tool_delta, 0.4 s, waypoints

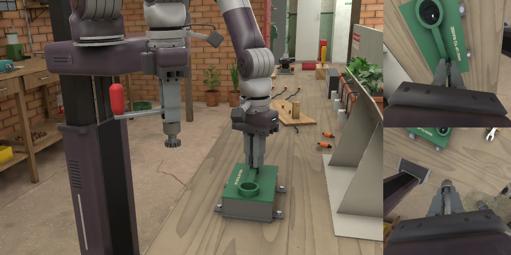R -46 175 647, 0 100 1, 30 1 -95, 18. L 133 331 779, 0 100 0, -72 0 69, 12. Base. Camera 416, -1 30 95, 100 4 0

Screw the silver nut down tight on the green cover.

R500500499500500500483 L500500499500500607488 B500500500
